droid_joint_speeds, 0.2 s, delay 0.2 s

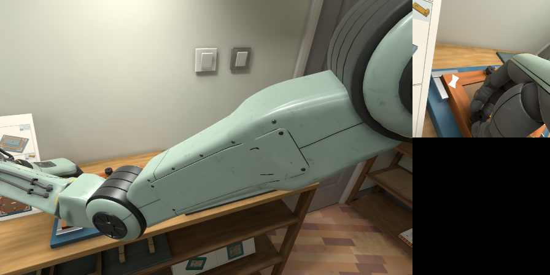R joints -44 43 52 -44 -107 99, 633 323 69, 6 -12 -99, 43 -89 13, 13, tips 14 38 147, 31 68 149, 8 74 150, -13 51 68. Torso joints 698. Base. Camera 6 258 588, 71 -48 -52, -53 -85 5

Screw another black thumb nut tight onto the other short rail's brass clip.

[0.00, -0.01, 0.02, 0.00, -0.01, -0.01, 0.85, -0.002, -0.006, 0.001, -0.003, 0.006, 0.001, 0.000, 0.000, 0.000, 0.000, 0.000, 0.000, 0.000, 0.000, 0.000, 0.00]
